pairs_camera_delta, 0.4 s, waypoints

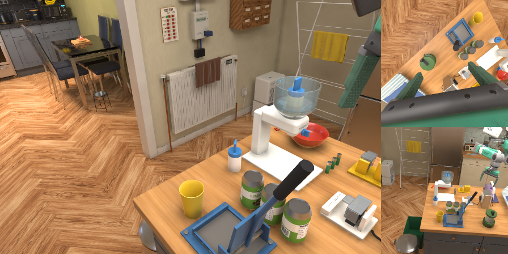R 230 -3 308, -8 81 59, -18 -59 79, 110. Base. Camera 640, -5 -86 -51

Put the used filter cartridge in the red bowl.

position x=+0 y=+0 z=+0 | base forward=+52 left=+0 turn_left=+0.0
